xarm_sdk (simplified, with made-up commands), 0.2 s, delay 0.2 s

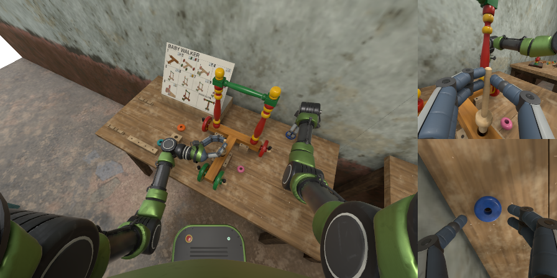R 660 -484 51, -2 2 -100, -74 67 3, 66, tips 0 -42 145, 12 41 147, -12 41 147. L 492 -63 199, 36 -93 10, -93 -36 -1, 6, tips 0 12 145, 12 -11 146, -12 -11 146. Base. Head 0 57. Camera 104 -1 841, 54 0 -84, 0 -100 0
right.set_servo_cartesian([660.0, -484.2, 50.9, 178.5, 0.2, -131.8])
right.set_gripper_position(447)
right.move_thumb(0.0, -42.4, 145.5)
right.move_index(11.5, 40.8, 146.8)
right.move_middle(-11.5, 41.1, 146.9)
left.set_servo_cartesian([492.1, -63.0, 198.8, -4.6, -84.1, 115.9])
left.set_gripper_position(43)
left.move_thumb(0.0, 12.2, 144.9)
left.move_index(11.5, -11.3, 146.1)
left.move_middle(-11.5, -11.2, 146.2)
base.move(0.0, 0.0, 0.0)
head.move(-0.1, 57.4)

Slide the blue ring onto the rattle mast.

right.set_servo_cartesian([660.3, -483.1, 37.0, 178.5, 0.2, -131.8])
right.set_gripper_position(446)
right.move_thumb(0.0, -42.5, 145.4)
right.move_index(11.5, 41.2, 146.8)
right.move_middle(-11.5, 41.5, 147.0)
left.set_servo_cartesian([492.1, -62.7, 197.4, -6.9, -83.1, 118.3])
left.set_gripper_position(0)
left.move_thumb(0.0, 1.0, 140.8)
left.move_index(11.5, -2.7, 142.6)
left.move_middle(-11.5, -0.7, 141.6)
base.move(0.1, 0.0, 0.0)
